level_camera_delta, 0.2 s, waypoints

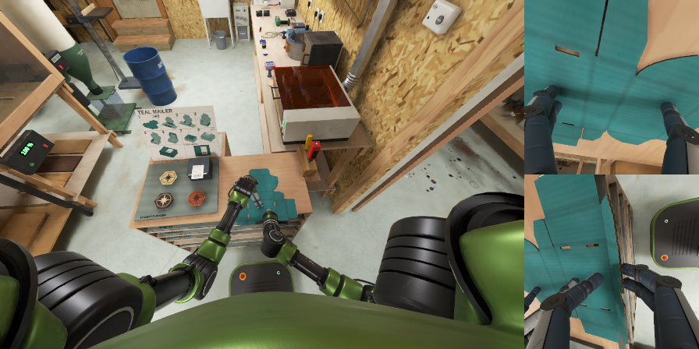R 33 841 256, -1 95 31, 3 31 -95, 23, tips 0 -20 144, 12 20 146, -12 21 146. L -31 866 416, 28 96 5, -26 2 96, 126, tips 0 79 143, 12 -79 144, -12 -77 144. Base. Camera 1761, 0 85 53, 100 0 0

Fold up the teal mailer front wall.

R500500501500500500495t500501501i500498501m500496500 L499511495500501500499t500493503i500510504m500500500 B500500500
